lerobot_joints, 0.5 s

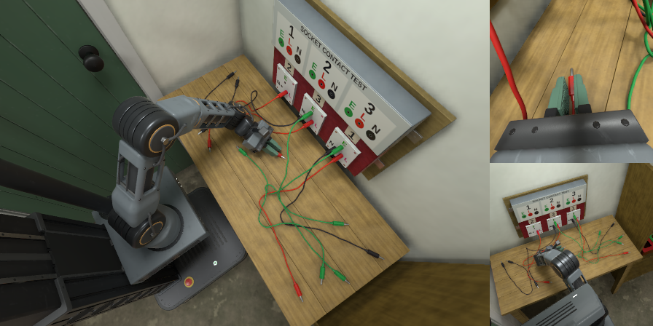R joints -18 31 113 -76 63 -41, 525 -19 782, 35 -79 -50, -91 -41 0, 12. Torso joints 315. Base. Camera 294 -270 1541, 15 33 -93, 82 -56 -7
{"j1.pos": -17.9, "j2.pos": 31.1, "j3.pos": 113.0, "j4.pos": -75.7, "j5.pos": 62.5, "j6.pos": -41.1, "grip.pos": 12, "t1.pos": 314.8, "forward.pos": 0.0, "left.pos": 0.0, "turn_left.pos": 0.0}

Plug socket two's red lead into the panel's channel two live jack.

{"j1.pos": -18.6, "j2.pos": 23.5, "j3.pos": 116.9, "j4.pos": -76.5, "j5.pos": 61.8, "j6.pos": -44.7, "grip.pos": 1, "t1.pos": 314.8, "forward.pos": 0.0, "left.pos": 0.0, "turn_left.pos": 0.0}
